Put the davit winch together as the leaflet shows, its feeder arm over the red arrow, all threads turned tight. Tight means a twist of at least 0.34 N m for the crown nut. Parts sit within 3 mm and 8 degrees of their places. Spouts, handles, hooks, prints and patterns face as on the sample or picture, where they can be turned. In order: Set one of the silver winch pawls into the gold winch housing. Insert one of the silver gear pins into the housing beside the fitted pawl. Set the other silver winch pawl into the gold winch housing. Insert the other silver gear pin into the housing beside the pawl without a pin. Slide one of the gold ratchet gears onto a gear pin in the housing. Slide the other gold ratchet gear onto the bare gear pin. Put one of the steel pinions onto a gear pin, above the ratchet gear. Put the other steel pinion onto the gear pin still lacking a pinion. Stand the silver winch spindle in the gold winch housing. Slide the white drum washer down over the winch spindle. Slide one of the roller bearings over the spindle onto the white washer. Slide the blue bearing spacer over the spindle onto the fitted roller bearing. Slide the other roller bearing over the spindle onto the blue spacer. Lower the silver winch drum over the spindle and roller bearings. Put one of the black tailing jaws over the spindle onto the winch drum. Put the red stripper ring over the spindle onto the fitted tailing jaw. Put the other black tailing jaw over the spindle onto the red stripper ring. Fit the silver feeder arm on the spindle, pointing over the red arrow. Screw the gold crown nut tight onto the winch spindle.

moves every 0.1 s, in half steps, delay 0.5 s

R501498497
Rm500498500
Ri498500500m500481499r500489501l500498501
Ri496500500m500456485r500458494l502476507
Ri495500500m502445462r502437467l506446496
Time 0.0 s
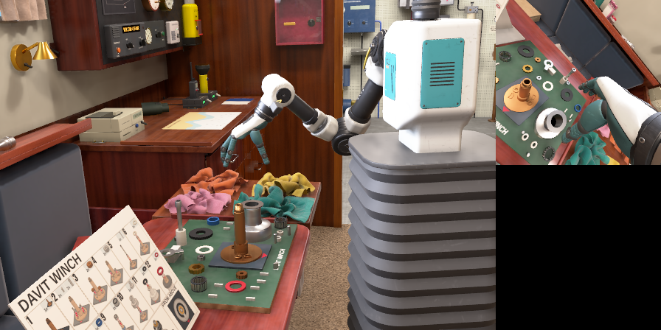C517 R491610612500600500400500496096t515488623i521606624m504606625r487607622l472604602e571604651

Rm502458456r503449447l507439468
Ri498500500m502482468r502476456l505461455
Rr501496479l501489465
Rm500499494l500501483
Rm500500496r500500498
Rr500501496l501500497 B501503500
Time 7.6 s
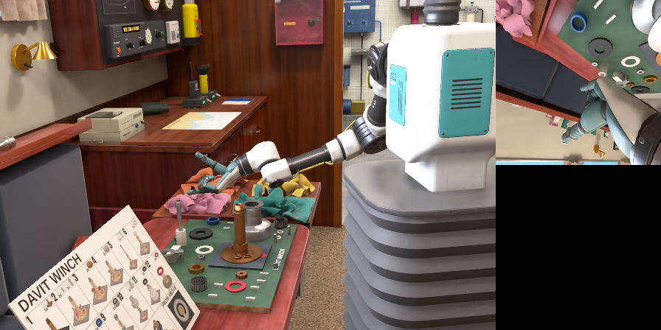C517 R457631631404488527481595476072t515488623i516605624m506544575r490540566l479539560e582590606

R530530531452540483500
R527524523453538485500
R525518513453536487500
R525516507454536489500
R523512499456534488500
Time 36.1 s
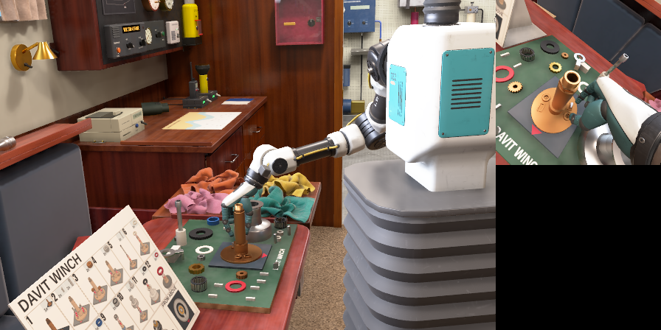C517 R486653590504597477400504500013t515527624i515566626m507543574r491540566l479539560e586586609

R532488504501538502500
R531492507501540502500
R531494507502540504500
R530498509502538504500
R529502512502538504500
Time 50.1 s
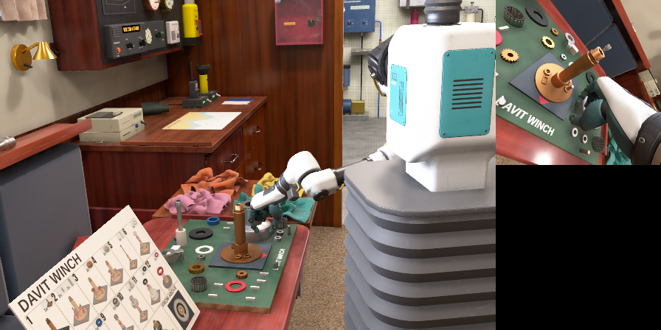C517 R502654591497598518402494517014t515526625i515568625m506543574r490540566l479539559e606597592

B489536495
B487540495
B488537496
B491528497
B495515498
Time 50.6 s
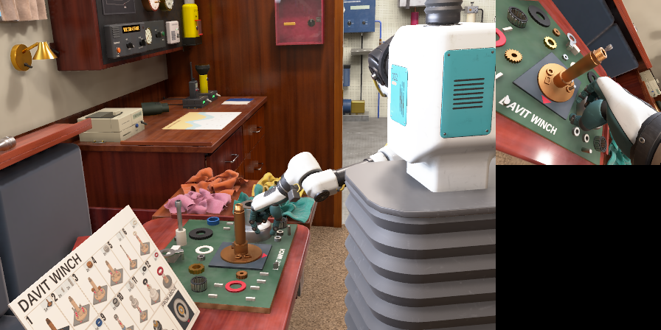C517 R505655585497598518402494517014t515526625i515568625m506543574r490540566l479539559e609597586

hold
hold
R497502503
hold
hold
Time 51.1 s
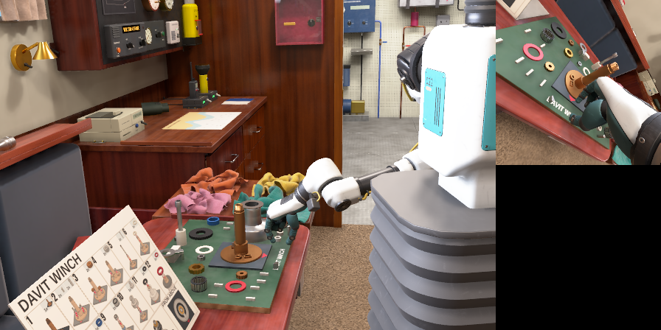C517 R513654569497598519402494518014t515526625i515568625m506543574r490540566l479539559e616597570

hold
hold
hold
R497500499
R498498494502498499500
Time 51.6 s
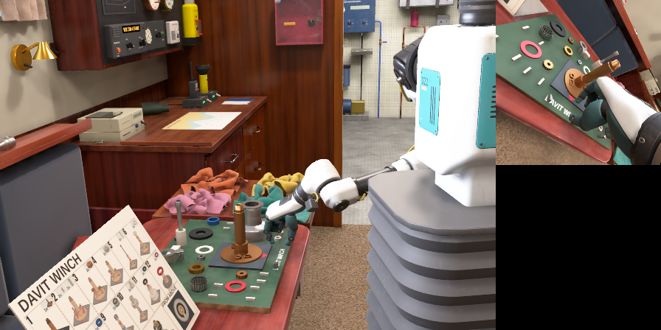C517 R513654571497598518402494518014t515526625i515568625m506543574r490540566l479539559e616597570

R495496489504494498500
R494498485508488499500
R492500482512482497500
R493500479516476498500
R493500479519472499500
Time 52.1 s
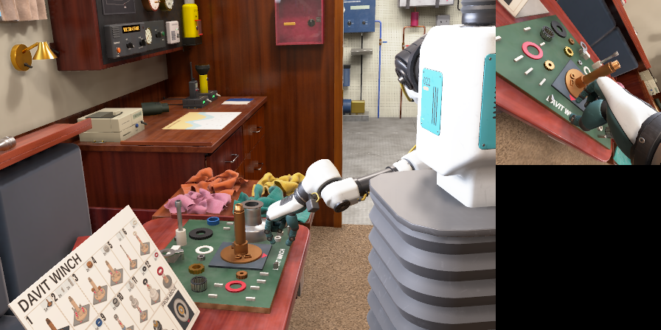C517 R513654571497598518402494518014t515526625i515568625m506543574r490540566l479539559e616597569

R493502479520470500500
R493502479522470500500
R496502480522470500500
R496504480520468502500
R497506482520468502500
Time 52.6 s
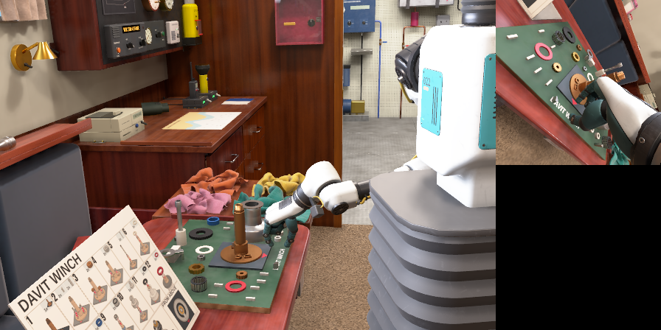C517 R511655567495596529400495501014t515526625i515568625m506543574r490540566l479539559e617602562

R495508483519470505500
R495510483518470506500
R497510482518472506500
R498510486513478505500
R497512488510484504500
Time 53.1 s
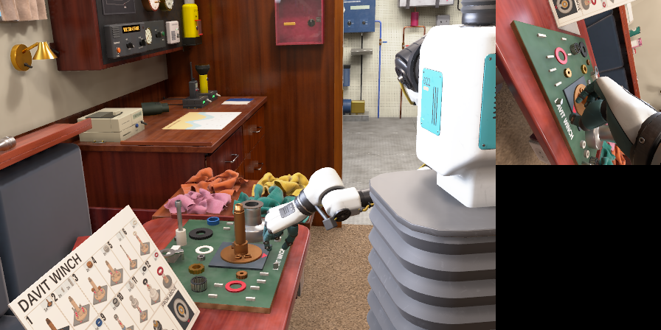C517 R510656563484589543404496473014t515526625i515568625m506543574r490540566l479539559e619605555

R497512493505490502500
R497510497503496501500
R497506499
hold
hold
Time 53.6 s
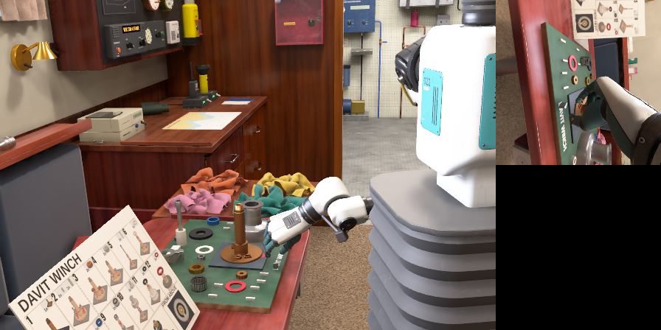C517 R509658560471582550412497453014t515526625i515568625m506543574r490540566l479539559e621606550

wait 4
R498506496
R500516494500502500500
R500520494
R500520496500502500500
R499512498
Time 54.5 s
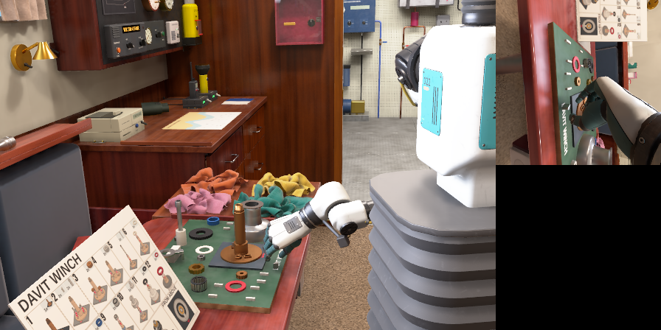C517 R509660560469581550413497451014t515526625i515568625m506543574r490540566l479539559e621607549

hold
hold
Rt500505500i500495500
hold
Rt500505500i500495500
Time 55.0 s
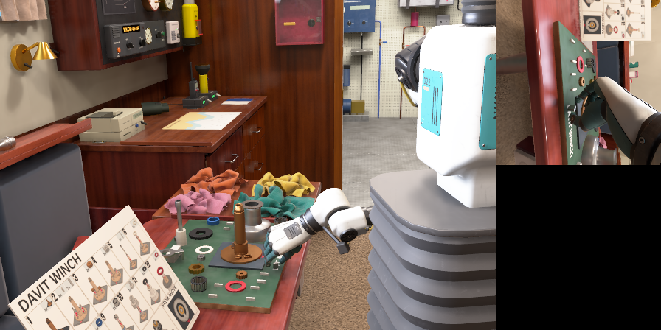C517 R509665559470581550412497453014t515526625i515568625m506543574r490540566l479539559e620608546

Rt500505500i501495500
Rt500505500i501495500
Rt500505500i501495500
Rt500502499i500498499
Rt500504498i500495498m500500498r500500498l500500499
Ri500496498m500500497r500500497l500500498
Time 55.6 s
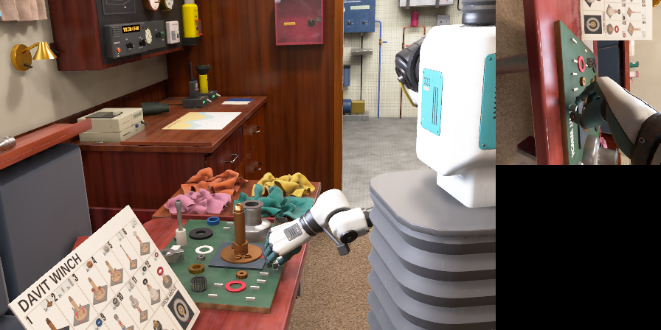C517 R509665559470581550412497453007t515531625i515563625m506543574r490540566l479539559e620608546

Rt501506499i501495499l500500497
Rm500500497r500500497
hold
Rt500505499m500500497r500501498l500501498
hold
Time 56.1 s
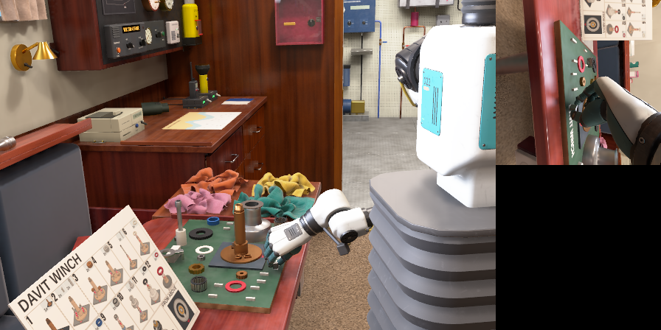C517 R509665559470581550412497453003t515533624i516560625m506544572r490540564l479539558e620608546

R499494498
R499486498
R494476500500502500500
R487470505499506503500
R475468513498510505500
R460468523497518508500
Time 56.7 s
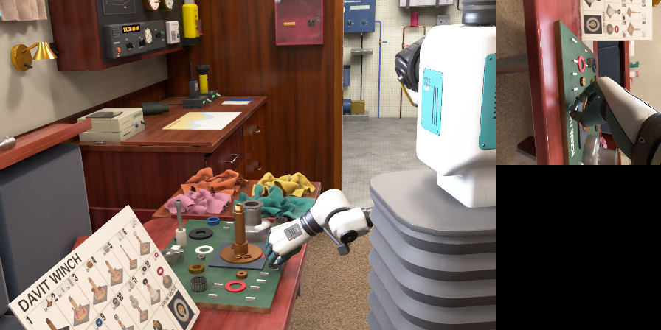C517 R509664559470581550412497453003t515534625i516560626m506544568r490541561l478540555e621608546

R448472531496524512500
R441480535497528514500
R442492533497526514500
R447502529498520512500
R463512520500514506500
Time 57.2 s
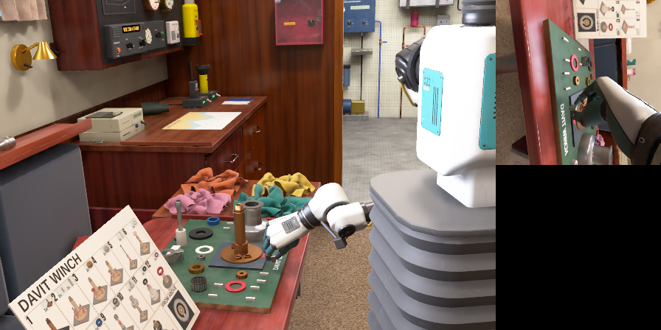C517 R505658562471581551409493459003t515534625i516560626m506544568r490541561l478540555e618608549

R480514510502506504500
R493512503501502502500
hold
hold
hold
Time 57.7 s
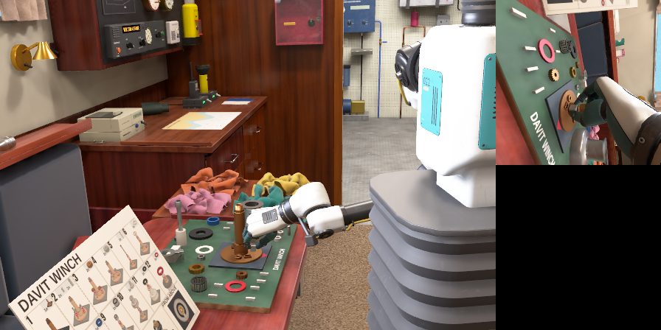C517 R492657570473579554404483476003t515534625i516560626m506544568r490541561l478540555e606612549

hold
hold
Rt501506499
R499498498
hold
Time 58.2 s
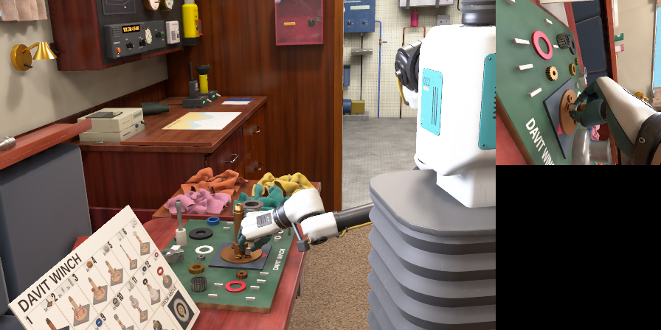C517 R491659571473579555404482478003t515534625i516560626m506544568r490541561l478540555e605612549

hold
hold
R497498497498504501500
R497500497496506502500
R497500497496508502500
R497500499498508501500
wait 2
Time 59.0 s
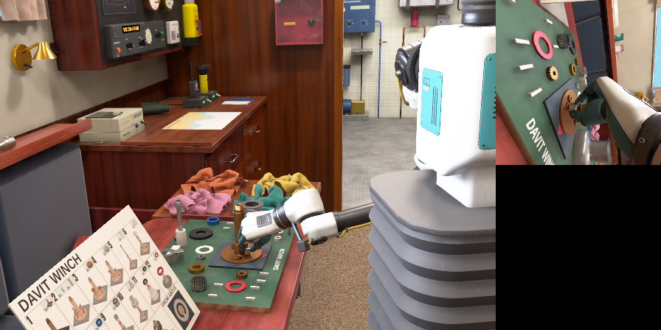C517 R491659571473579555404482478003t515534625i516560626m506544568r490541561l478540555e605612548

hold
hold
hold
hold
hold
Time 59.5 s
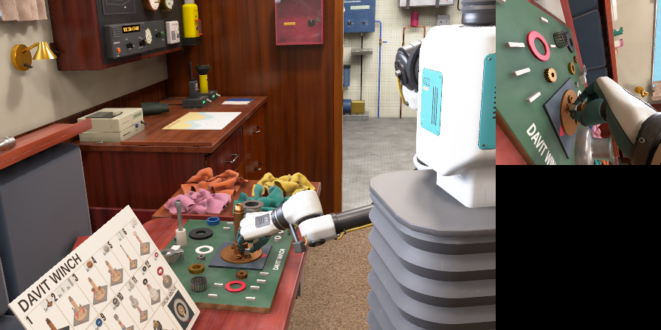C517 R490659571475580555403481484003t515534625i516560626m506544568r490541561l478540555e604613547

R501498497500502500500
R501500497
R499502498
R499502498501500502500
R499502498
hold
R502502499499500498500
hold
R502500499500500496500
R502500499501500493500
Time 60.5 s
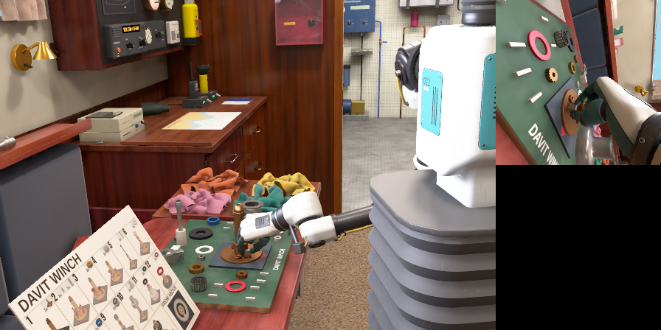C517 R491660571475580555403480485003t515534625i516560626m506544568r490541561l478540555e604613547

R499500498501500493500
R497500497500500496500
R497498497500500496500
R497498497502500495500
R497498497500500496500
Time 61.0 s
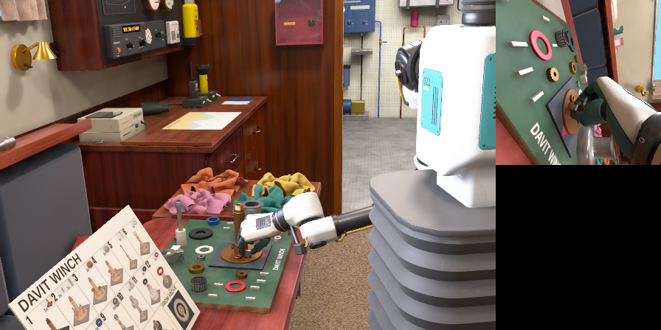C517 R491661571477580555403483485003t516535625i516560626m506544568r490541561l478540555e604613546

R497498499
hold
hold
hold
Rt501503499i500497499
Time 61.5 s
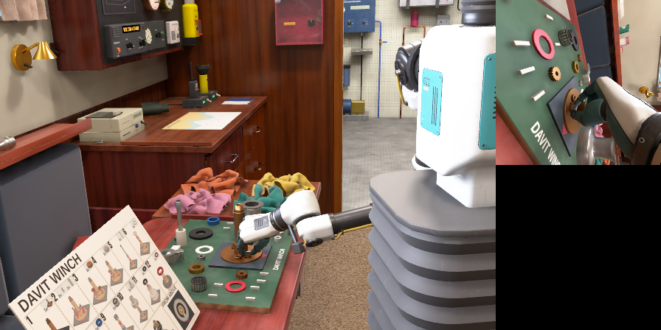C517 R491661571481581556402487485003t515535625i516560626m506544568r490541561l478540555e602614545

Rt499500500i500499500
Rt500498500i500502500
Rt500496500i500504500
Rt500493500i499506500m500500502r500500501l500500501
Rt500495500i499504500m500499503r500500502l500499502
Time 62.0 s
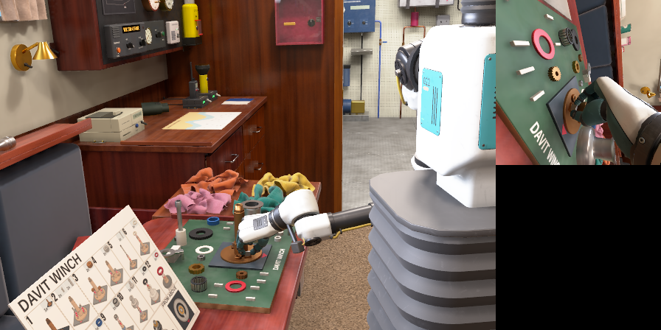C517 R491661571481581555402487485003t515535625i516560626m506544568r490541561l478540555e602614546

Rt500498500i499502500m500499504r500499503l500499504
Rt500501499r500499503l501499503
Rm500500502
Ri500499500m500501502r500500502l500500501
hold
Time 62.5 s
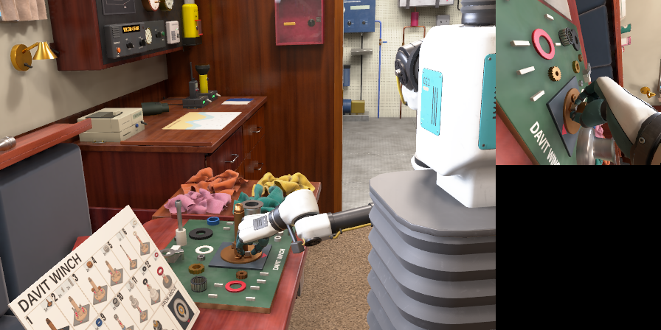C517 R491661571481581555402487485010t515529625i516564626m506544569r490541561l478540555e602614546

Rl500500501
hold
Rt500498500i500502499
R502492490
R505484485i500502500
R508480482
R510478483
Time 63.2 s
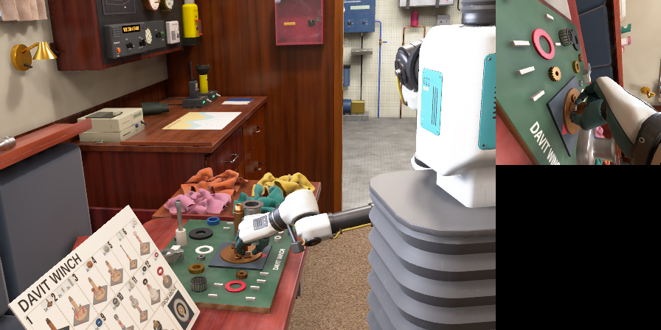C517 R491661571481581555402487485010t515529624i515565626m506544574r491540566l479539560e602614546

R517478495502504499500
R525476513504510498500
R532478536504518498500
R537478552506526498500
R537482558507532497500
R535484559507534497500
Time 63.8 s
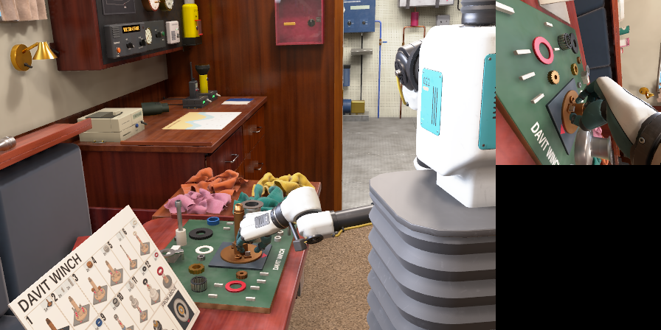C517 R493658568481581555402487485013t515527624i515567626m506544574r491540566l479539560e604614544

R533488558507536495500
R530490557508538494500
R528494558508538492500
R528496558508538492500
R529496559506536493500
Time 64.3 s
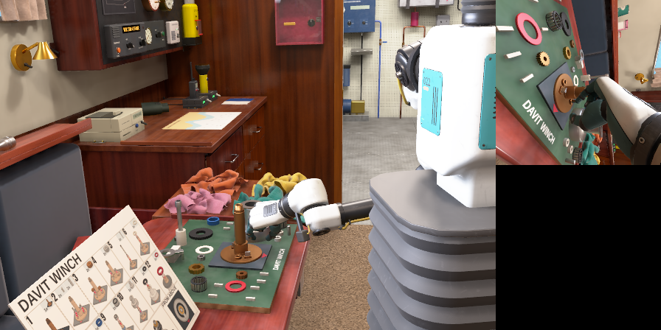C517 R503653581496579562401489507013t515527624i515567626m506544574r491540566l479539560e608610552

R531500563506536493500
R531504565506534493500
R531508565504530494500
R527512554502522495500
R521516539503514497500
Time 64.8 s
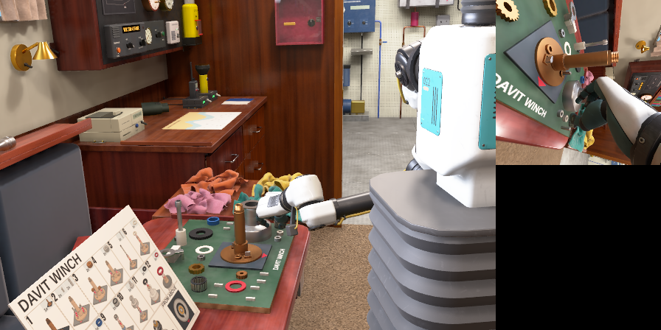C517 R511652594518575563406493535013t515527624i515567626m506544574r491540566l479539560e604609558

R513516521501508497500
R505514507
hold
hold
R499498498
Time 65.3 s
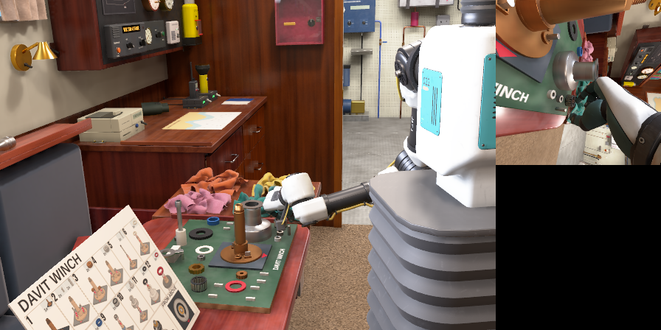C517 R519654610536572559418496556013t515527624i515567626m506544574r491540566l479539560e600605565

hold
hold
hold
hold
hold
R499508498
